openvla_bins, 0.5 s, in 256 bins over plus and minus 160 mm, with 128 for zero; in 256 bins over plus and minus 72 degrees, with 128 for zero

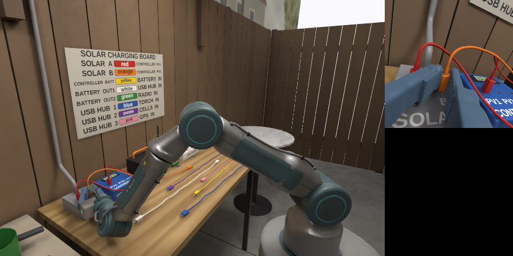R -376 229 818, -62 -18 76, 78 -17 60, 11. Base. Camera 513, 0 -96 -27

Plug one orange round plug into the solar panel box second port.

129 128 128 128 128 128 75 128 128 128
